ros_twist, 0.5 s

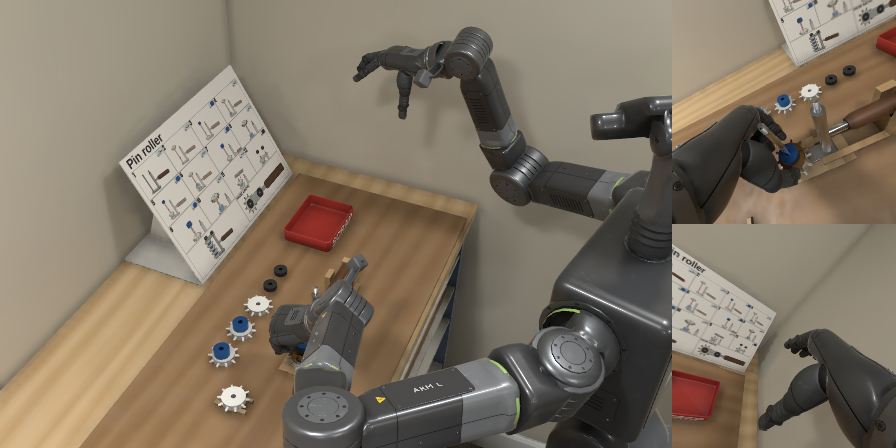R 597 -182 331, 38 -1 -92, 92 0 38, 96, tips 15 -12 123, 21 106 124, 4 106 125, -13 107 122, -28 104 102. L 456 232 69, 7 -24 -97, -96 -27 0, 29, tips 15 -16 124, 15 -77 126, 7 -44 74, -10 -40 66, -21 -40 59. Base. Camera -148 914 1100, 47 -61 -64, -78 -62 1

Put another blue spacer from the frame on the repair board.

right_twist: {linear: {x: 0.000, y: 0.000, z: 0.000}, angular: {x: 0.00, y: 0.00, z: 0.00}}
right_gripper: {position: 0.096}
right_thumb: {thumb_x: 0.000, thumb_y: 0.000, thumb_z: 0.000}
right_index: {index_x: 0.000, index_y: 0.000, index_z: 0.000}
right_middle: {middle_x: 0.000, middle_y: 0.000, middle_z: 0.000}
right_ring: {ring_x: 0.000, ring_y: 0.000, ring_z: 0.000}
right_little: {little_x: 0.000, little_y: 0.000, little_z: 0.000}
left_twist: {linear: {x: 0.000, y: 0.000, z: 0.000}, angular: {x: 0.00, y: 0.00, z: 0.00}}
left_gripper: {position: 0.000}
left_thumb: {thumb_x: 0.001, thumb_y: -0.033, thumb_z: 0.000}
left_index: {index_x: 0.002, index_y: 0.036, index_z: 0.000}
left_middle: {middle_x: 0.000, middle_y: 0.000, middle_z: 0.000}
left_ring: {ring_x: 0.000, ring_y: 0.000, ring_z: 0.000}
left_little: {little_x: 0.000, little_y: 0.000, little_z: 0.000}
cmd_vel: {linear: {x: 0.000, y: 0.000}, angular: {z: 0.000}}
